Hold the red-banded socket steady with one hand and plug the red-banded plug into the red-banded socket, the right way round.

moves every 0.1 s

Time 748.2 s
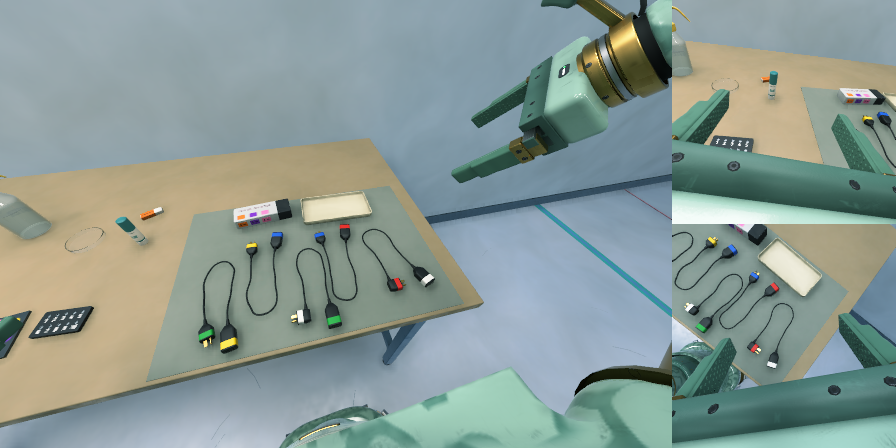C547 R549540328459579545546475585110e628538286 L377575279488519597599509510110e412586163

hold
R498502502500501500500 L504501502499501500500
R495507504500503501460 L510502506499504501460
R490515509501506502460 L520504514497508501460
R485523515501509504463 L531507522495513502460
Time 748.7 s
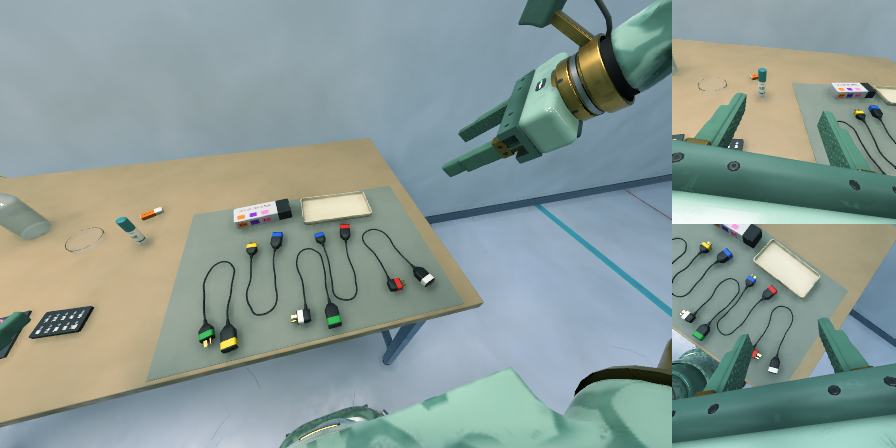C547 R546544331460578548552476582055e627540288 L382576283496522597599510502068e410585164

R482529519501511504500 L539509528494516503464
R480532521501513505500 L543510531494517503500
R479533521501513505500 L544509531494518503500
R478534521501513505500 L545509531494519503500
R478534521502513505500 L545510531493519503500
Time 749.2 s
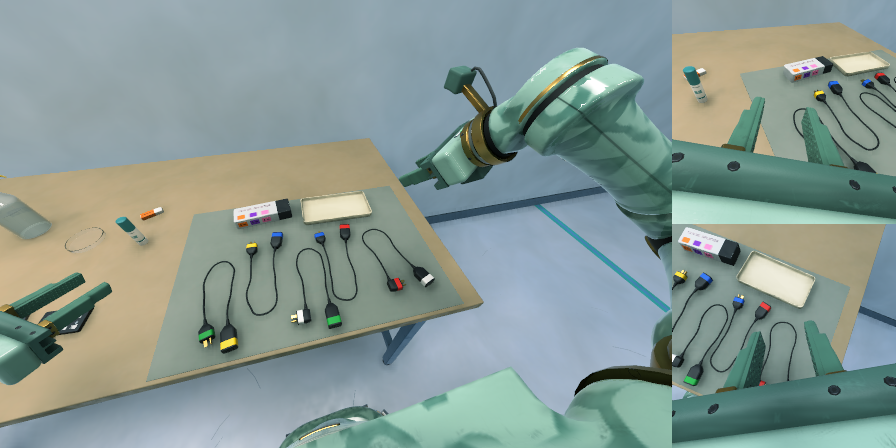C547 R536561342465574558570480568043e619552297 L405581299524533591594514470041e392582176

R479533521502514505500 L545510531493518503500
R480533520502514504500 L545510528493518503500
R480533519501513504500e472534511 L545510524493518503500
R481534515501513505500 L547510517493519503500
R482534511502513505500 L549509510494519503500
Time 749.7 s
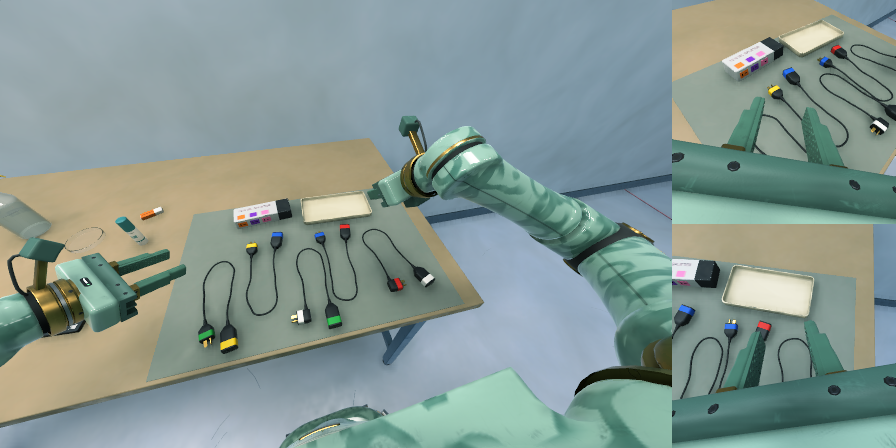C547 R525579351474570566586486549043e605568303 L428587312549546574579514440041e378577202

R483533508502513505500 L551509503494519503500
R484533506502513505500 L552509499493519503500
R485534505502514504500 L552509497493518502500
R484534504501514504500 L553509497494518502500
R484533504501513505500 L553509496494519503500
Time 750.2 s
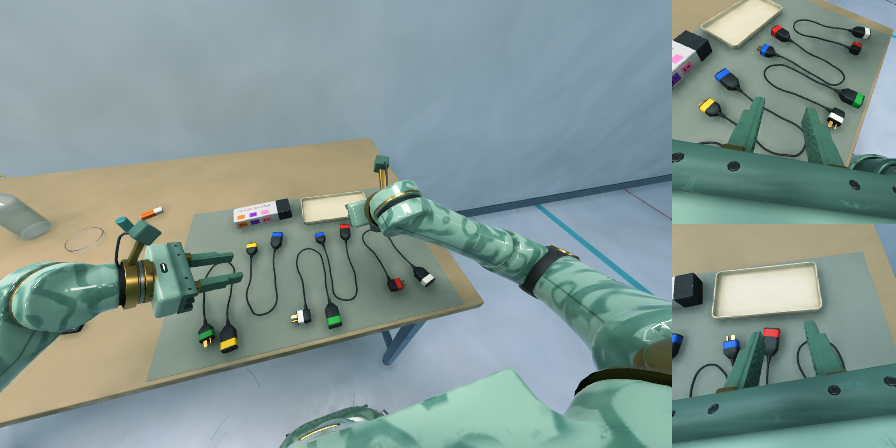C547 R516596355485567573596492527043e592583303 L455593311566556550555509417041e381583223

R484533504502513505500 L552509496493519503500
R485533504502512504500 L549508496493518503500
R485531504501512504500 L547508496494517503500
R488525504501510504500 L539506497495514502500
R492518502501507503500 L527504498497510502500
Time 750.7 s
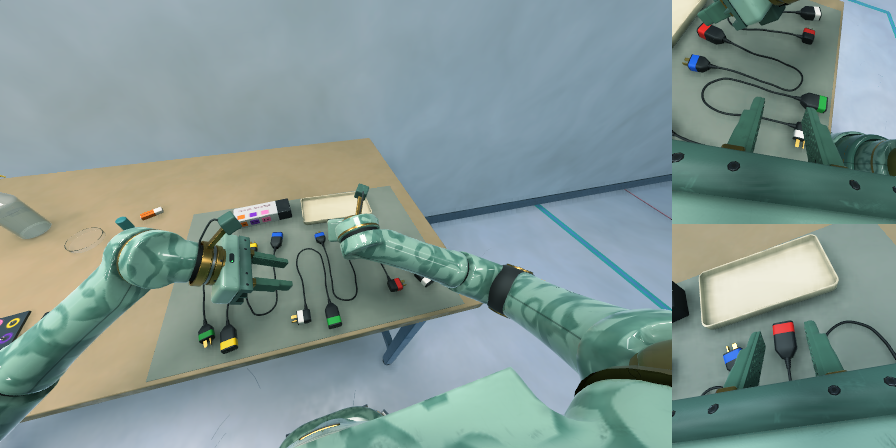C547 R509611357495564576600500506043e580593299 L478597310574564523529501404041e391586246

R496510501 L514501499498505501500
R498503500500501500500 L505500499499502500500
hold
hold
hold
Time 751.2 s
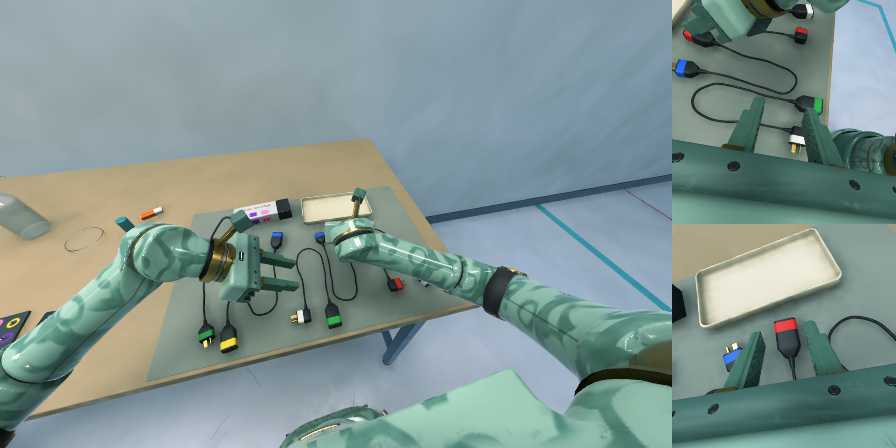C547 R508613357497564576600500504043e578594299 L480597310574564520526500403041e393585249

R500502501
R500505502
R500510504
R500514505
R499516506
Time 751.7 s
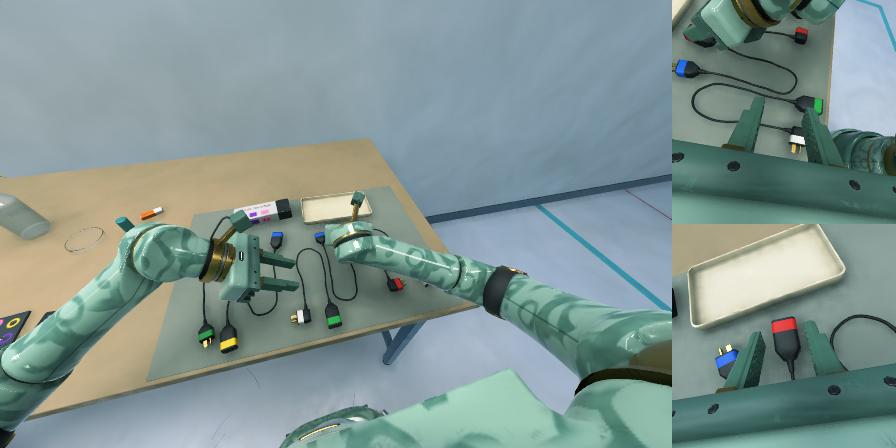C547 R508617359497564576600500504043e579594299 L480597310574564520526500403041e393585249

R499516506
R499512504
R499507503
R500503501
R500501500
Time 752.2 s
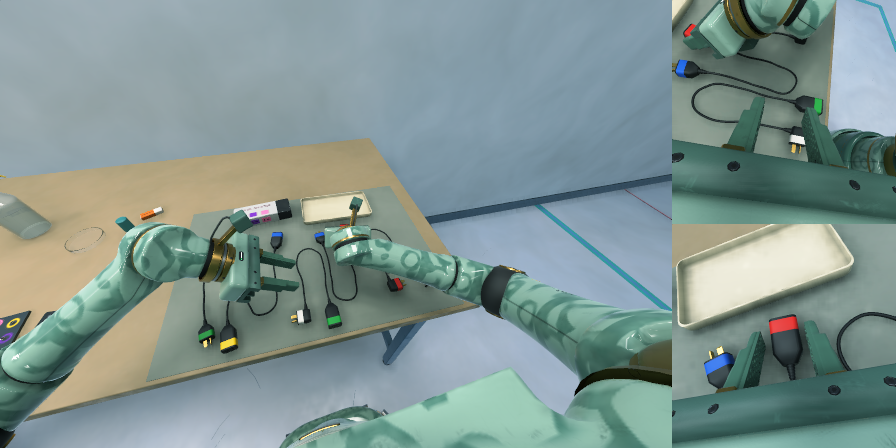C547 R508623361497564576600500504043e578593299 L480597310574564520526500403041e393585249

hold
R500499499500500500460
R500499500500500500460
R500499500500500500471
hold
hold
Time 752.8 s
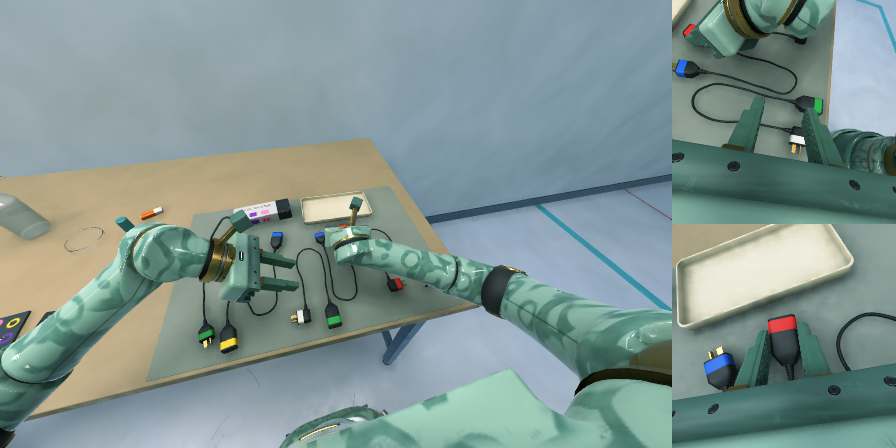C547 R508623362497564576600500504029e578593299 L480597310574564520526500403041e393585249

R500500499
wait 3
R500495500
R500489500
R500482500501499501500
R500478500502497501500
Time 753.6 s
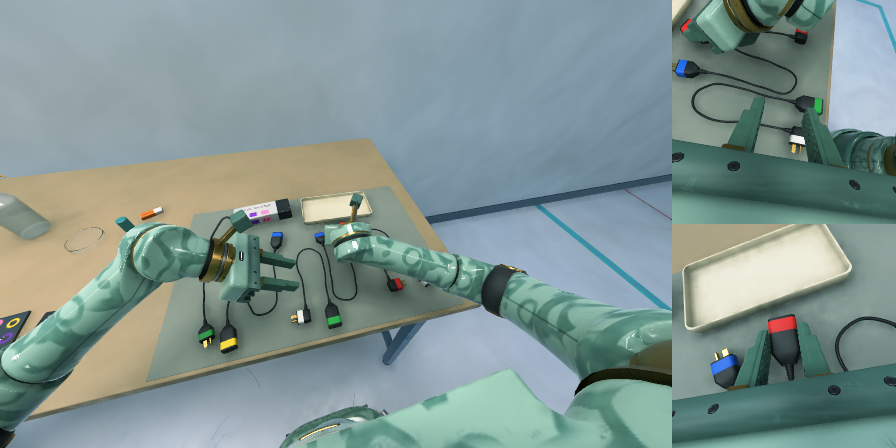C547 R508619361496564577600500505029e579593299 L480597310574564520526500403041e393585249

R501481502504493502500
R501487504505489504500
R502493505507486505500 L502500500
R502495505508484505500 L504500500
R502497504508483505500 L510502501
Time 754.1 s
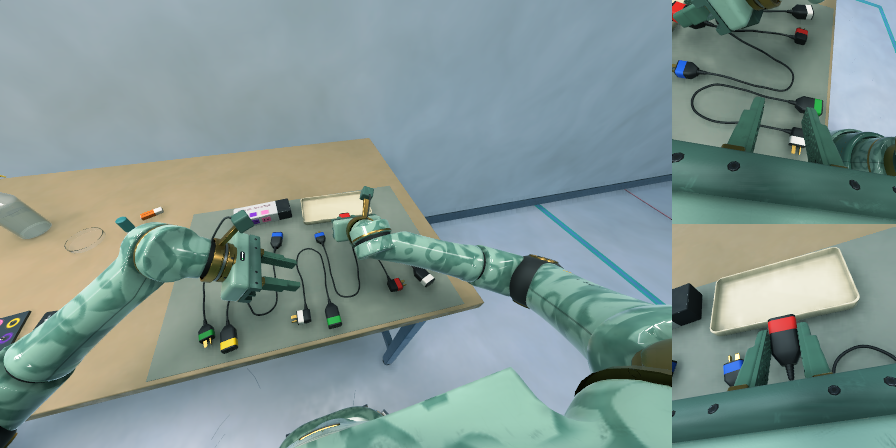C547 R508613363477556580597505525029e590586301 L481598310574564520526500403041e393586249

R501496504507483505500 L518504502
R502496504507483505500 L528507504e521510512
R502496503508483505500 L535509504e527512515
R502497502508483505500 L538510504e528511515
R502497502508484505500 L538510505e528509515
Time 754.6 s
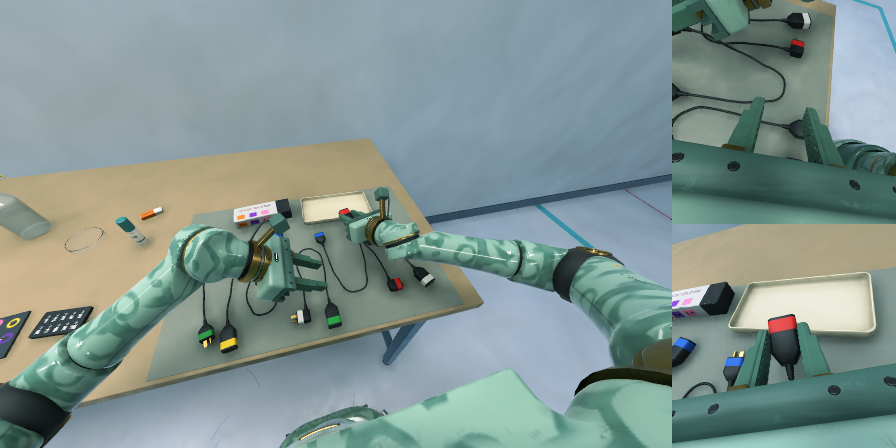C547 R509611365449542575585508553029e603578298 L495602312574564519526500403041e404590256

R502496502508484505500 L538509505e530508515
R503497502507483505500 L538510505
R503497502507483505500 L538510505
R503496501508484505500 L538510505
R503497501508484505500 L539510504
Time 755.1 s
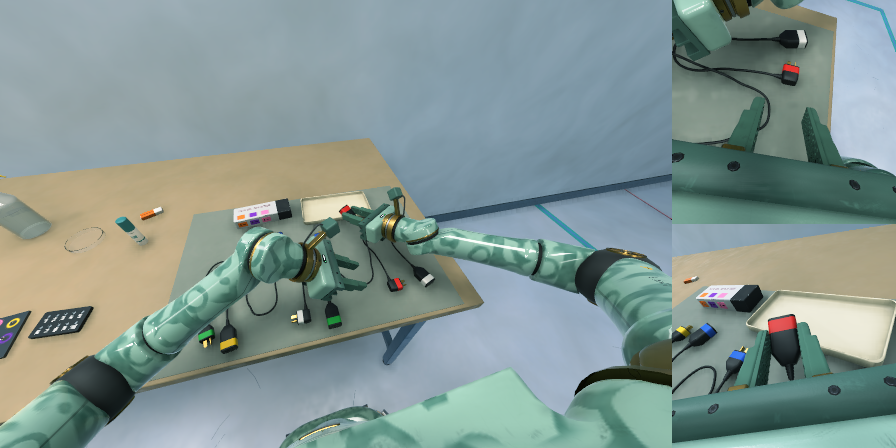C547 R510609366426527562565506576029e609576295 L515607315574564519526499403041e420594263

R503497501507484505500 L538509504
R503497500507484505500 L537509505
R503497500506486504500 L533508504
R502498499505490503500 L524506503
R501498499503494503500 L515504501
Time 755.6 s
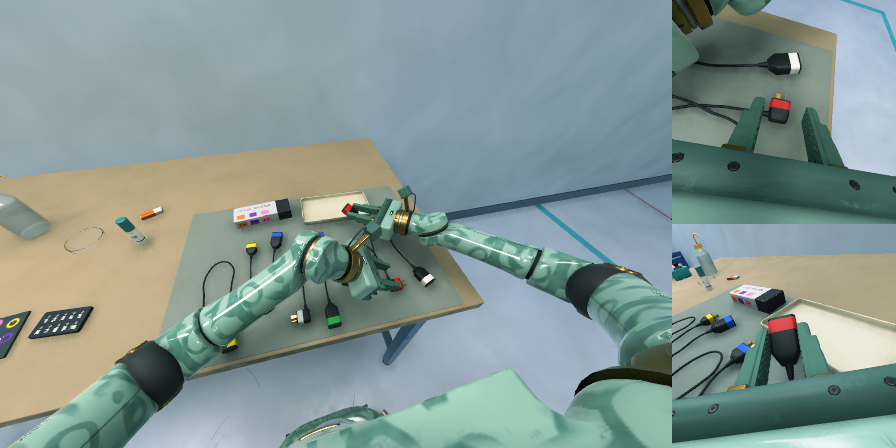C547 R511608367411514543543500590029e607581292 L533612318574564519526499403041e435594267

R500499499501497502500 L507502501501500500500
hold
R500499500
hold
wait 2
L501502500
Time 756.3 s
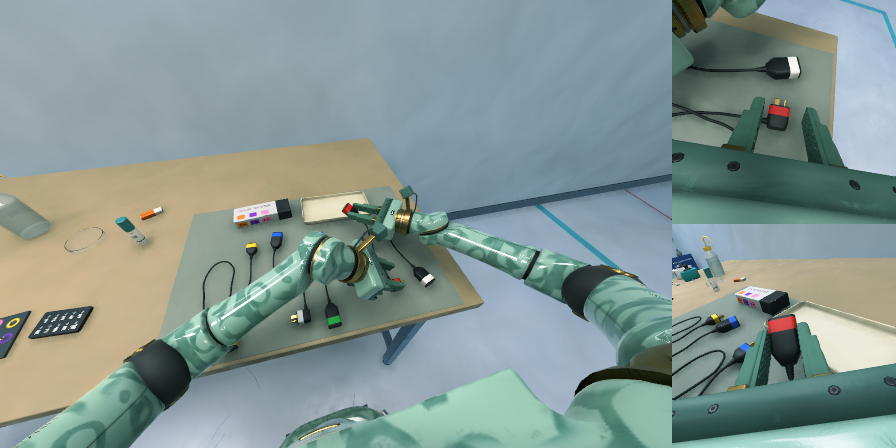C547 R512608367410512541541500591029e607582292 L535612318574564520526500403041e437594267

L502505500
L504509501e507505495
L505513501
L506516501
L506516501500499500500
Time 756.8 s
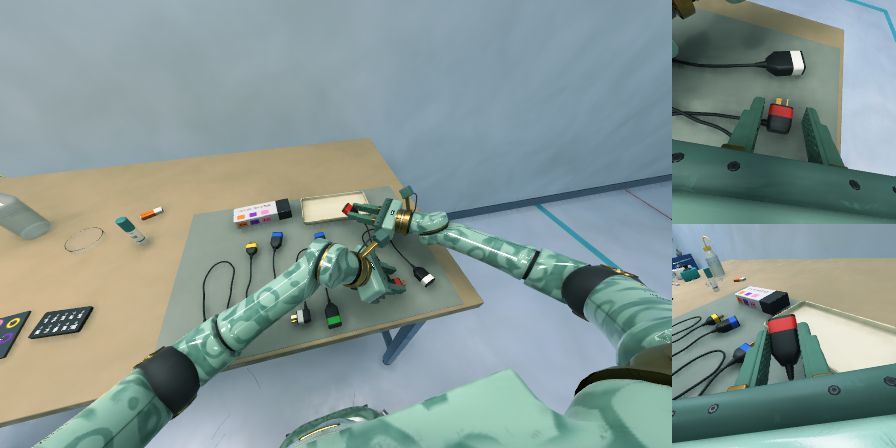C547 R512608367410513541541500591029e607582292 L537619319574564520525500403041e440596265

L505512501
L503507501
L501503500
hold
hold
L500499500500500500460
